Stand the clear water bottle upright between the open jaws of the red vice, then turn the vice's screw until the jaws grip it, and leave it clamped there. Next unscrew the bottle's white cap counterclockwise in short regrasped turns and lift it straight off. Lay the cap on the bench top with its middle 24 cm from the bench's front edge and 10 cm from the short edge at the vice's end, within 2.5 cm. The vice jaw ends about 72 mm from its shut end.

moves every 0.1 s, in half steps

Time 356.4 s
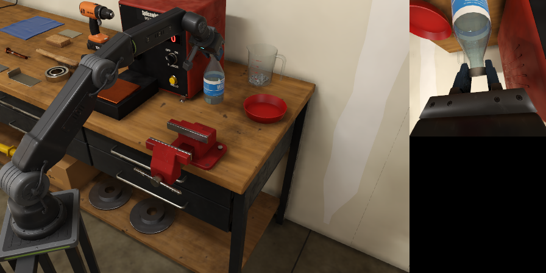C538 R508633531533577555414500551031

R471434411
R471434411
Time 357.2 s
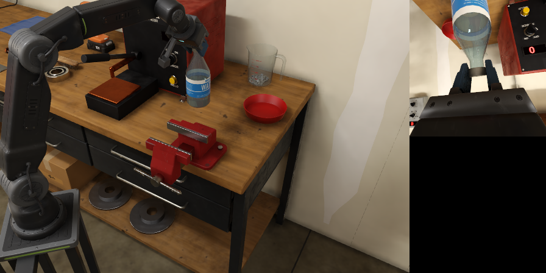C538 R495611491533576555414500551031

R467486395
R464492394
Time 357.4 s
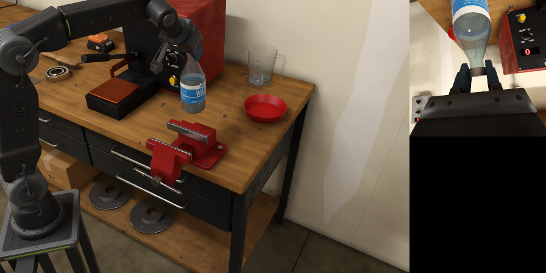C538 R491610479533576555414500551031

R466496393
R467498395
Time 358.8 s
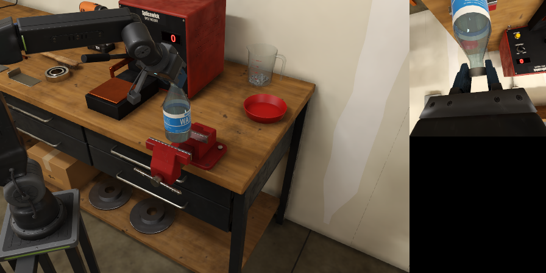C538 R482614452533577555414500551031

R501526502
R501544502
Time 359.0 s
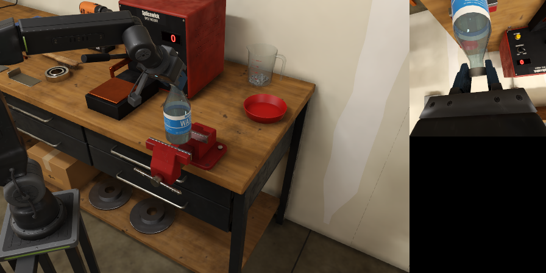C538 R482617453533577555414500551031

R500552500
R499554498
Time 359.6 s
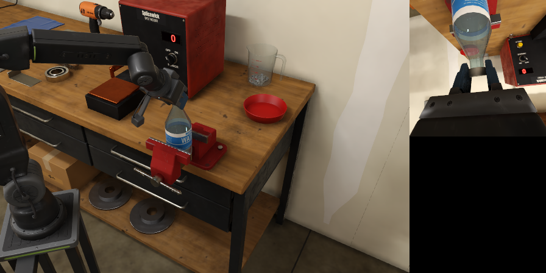C538 R482631453533577555414500551031

hold
hold
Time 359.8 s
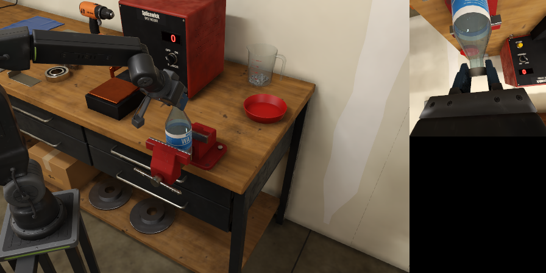C538 R482631453533577555414500551036

hold
hold
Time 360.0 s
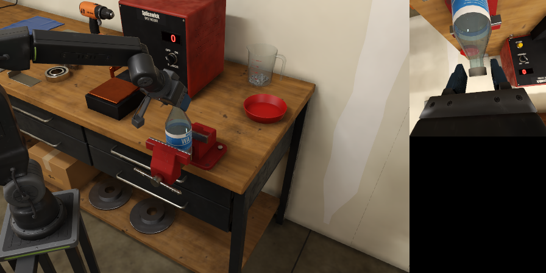C538 R482631453533577555414500551050

R500502500
hold
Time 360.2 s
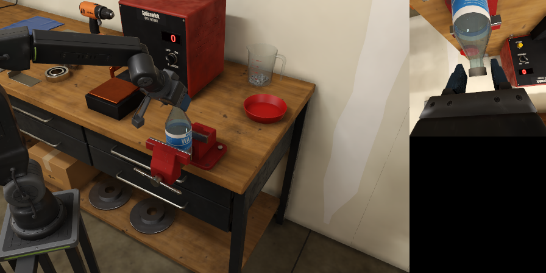C538 R482631453533577555414500551050

hold
hold
R493488490
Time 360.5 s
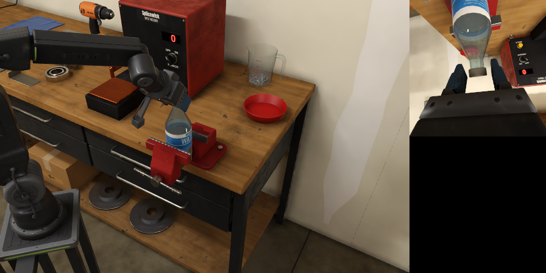C538 R482631453533577555414500551050

R487478477502500499495
R481484462513498501500
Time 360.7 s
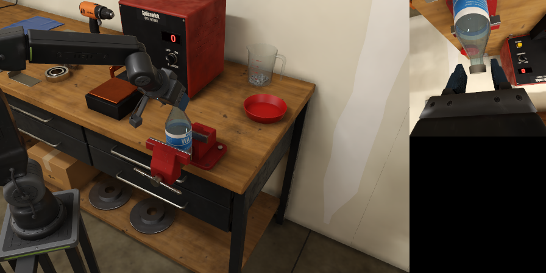C538 R481630451533577555414500551050

R480498450525498501488
R484516450534498503500
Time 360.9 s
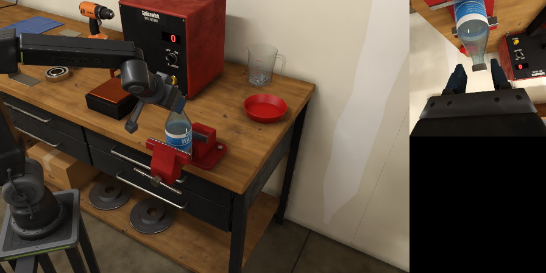C538 R479628447532573560414496550050

R489532460536496502484
R492538465538496502500
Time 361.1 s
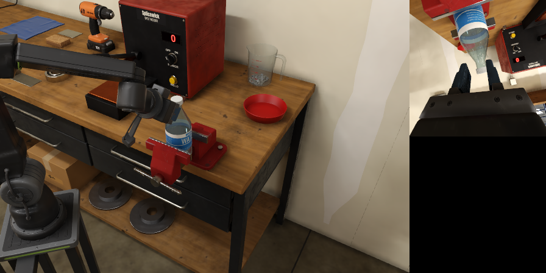C538 R477631442531565570413489549033

R494538462538496502494
R494538462538496504500
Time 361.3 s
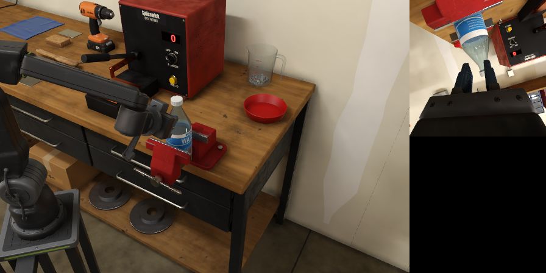C538 R476636437529552580413480545024

R494538462538496504493
R493538460538496502500
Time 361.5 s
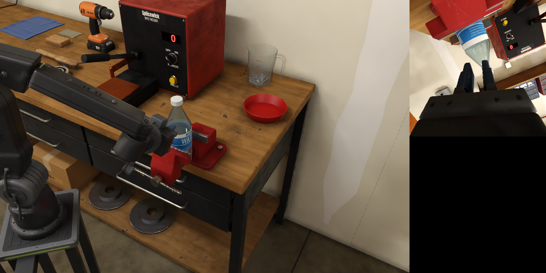C538 R476640433527540588413472540017

R493536460540498501493
R493536460540498501500
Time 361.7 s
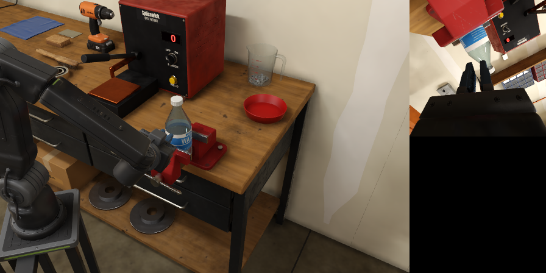C538 R475644428527527593412467535010

R493538460538496502497
R494542462538496504500
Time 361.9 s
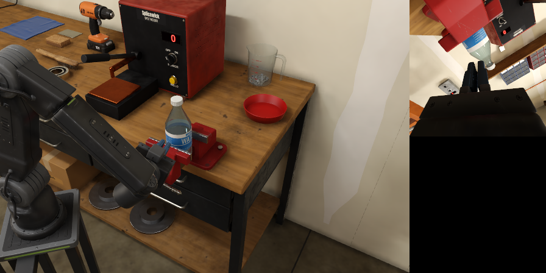C538 R474648424525513596412462529004

R499546465538496504495
R507560481534496503500
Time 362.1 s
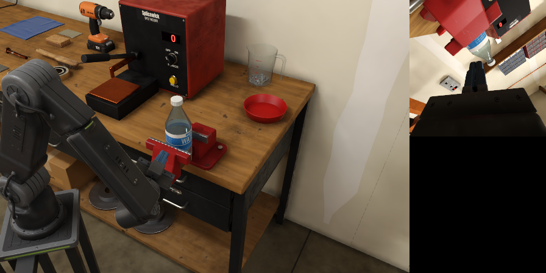C538 R474651421525503597412458523000

R518576499530496502500
R527582513521498500500
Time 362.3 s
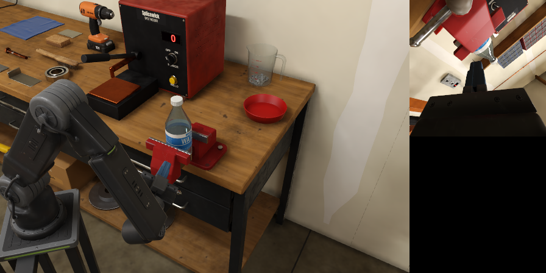C538 R476660420523488597412454515000

R530578517513500501500
R524562510
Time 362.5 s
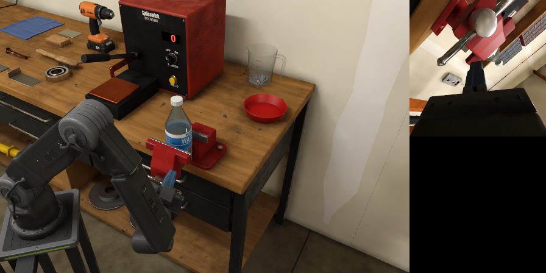C538 R479669421523483596412454512000

R515542500
R508520498
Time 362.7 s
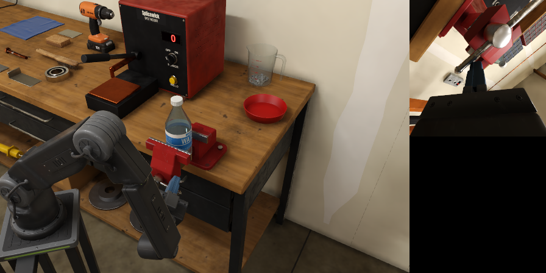C538 R481674422523482596412453512000

hold
hold
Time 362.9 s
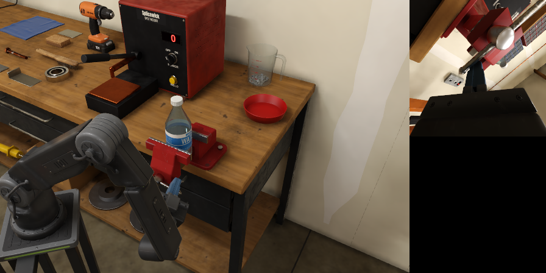C538 R481674421523483596412453512000

R502514499
R504532499
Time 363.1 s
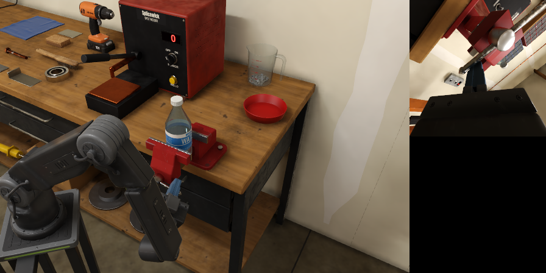C538 R481675421523483596412453512000

R498558501
R488574508
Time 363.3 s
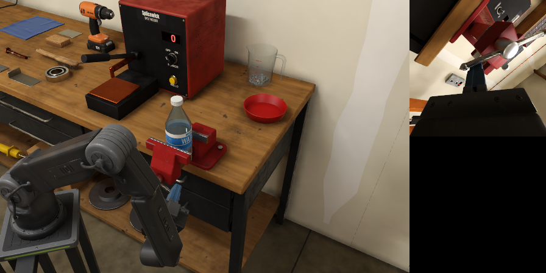C538 R481682422523483596412453512000

R472576518
R458568526
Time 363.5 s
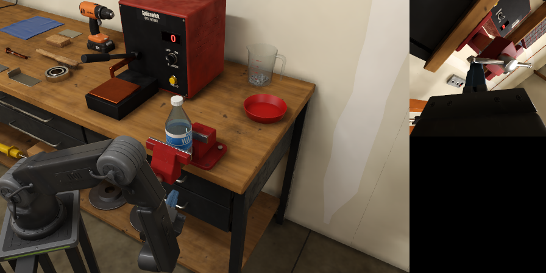C538 R478688423523482596412453512000

R441550535
R430530540
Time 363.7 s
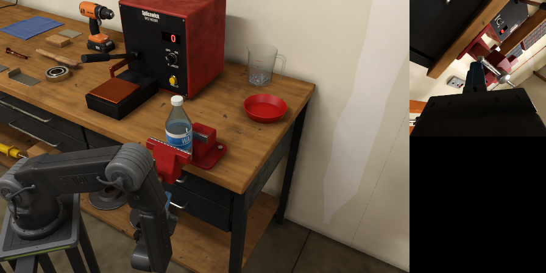C538 R471694428523482596412453513000

R427506543
R429484543
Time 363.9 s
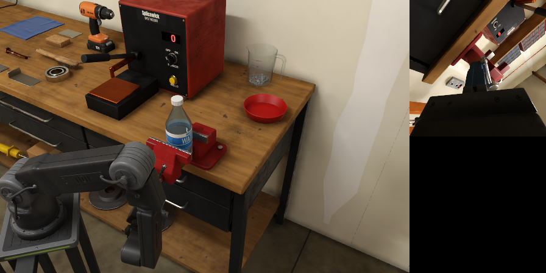C538 R464694432524482595413453513000

R434466539
R443442533
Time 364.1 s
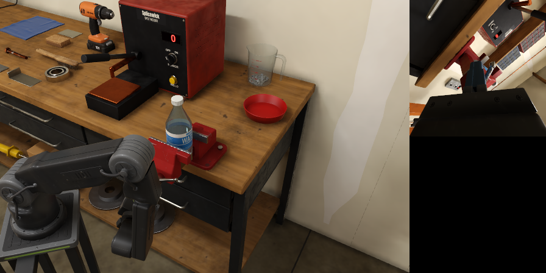C538 R460691435524483595413453514000

R460426521
R480416512
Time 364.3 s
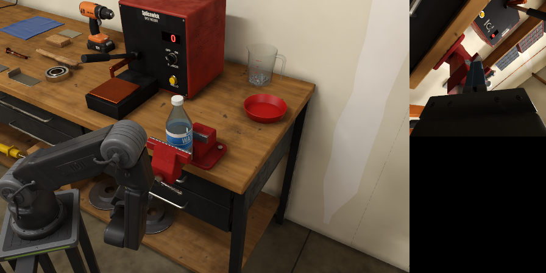C538 R455682438524484596413453513000

R504414499
R523418487
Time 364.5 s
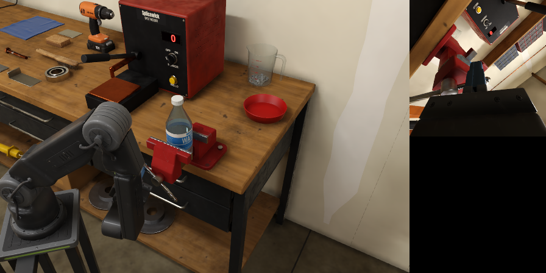C538 R456673437523484596413453513000

R543430476
R559448467
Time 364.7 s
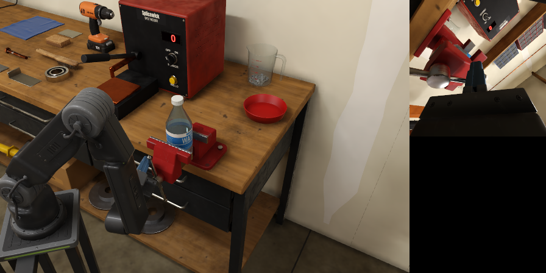C538 R461666434523484596413453513000

R570470462
R574492459
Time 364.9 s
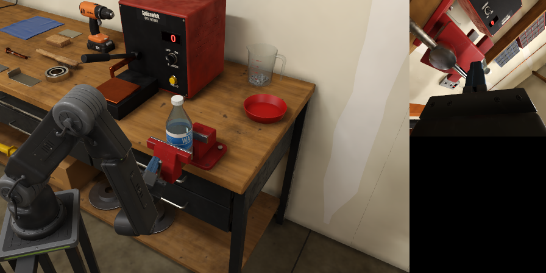C538 R466664431522483596413453512000

R572518459
R570534462
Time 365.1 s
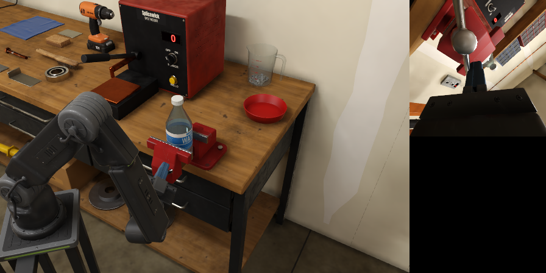C538 R474667426521483596413452511000

R560558469
R544574477
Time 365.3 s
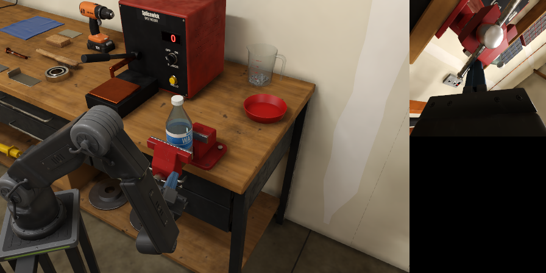C538 R479671424522483596413453512000

R519584493
R497586505
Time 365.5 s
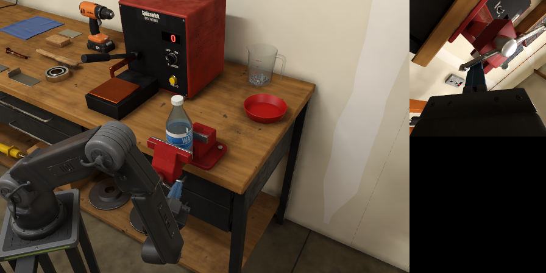C538 R482679423522482596412453512000

R476582517
R459574526
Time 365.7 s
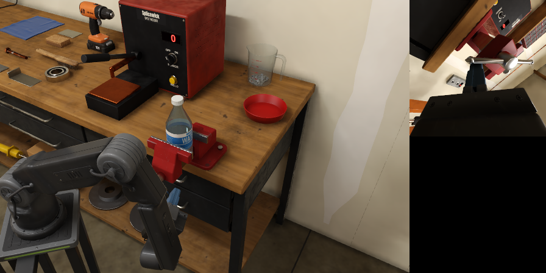C538 R479689425523482596412453512000

R447556532
R443536533
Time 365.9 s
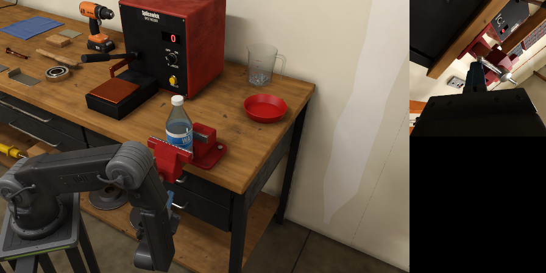C538 R473694428523482596413453513000

R454520527
R466510520
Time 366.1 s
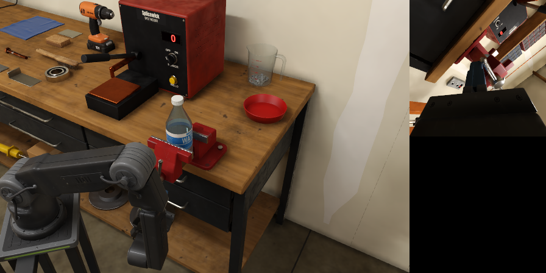C538 R470695430524482595412453513000

R480510510
hold
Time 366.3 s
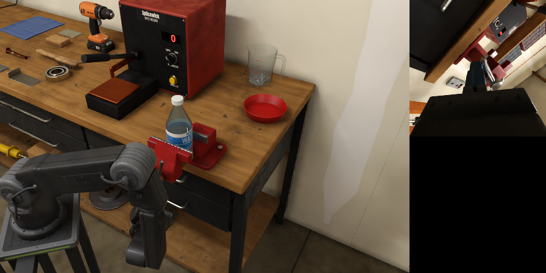C538 R469695431524481595412454513000

R489510505
hold
R491510505
R503508495
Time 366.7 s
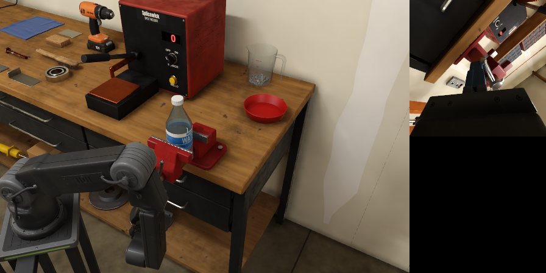C538 R469695431524481595412454513000

R518508483
R531520456494498502500
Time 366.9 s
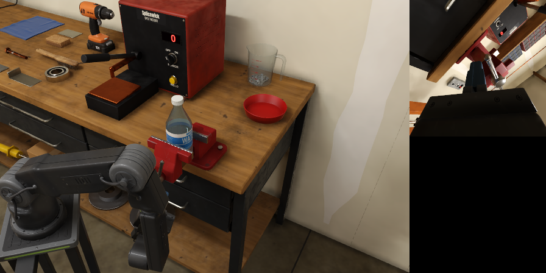C538 R471695429523482596413453513000

R540522441488498503510
R533500455476500505507
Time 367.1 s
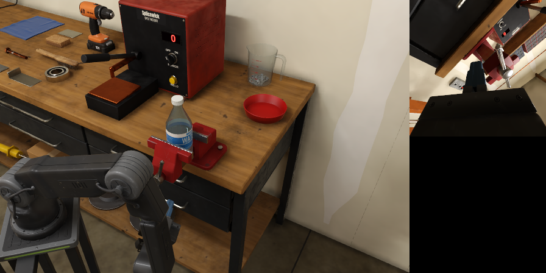C538 R476698422523488597413453515000

R524470481467500507508
R517452495463500508500
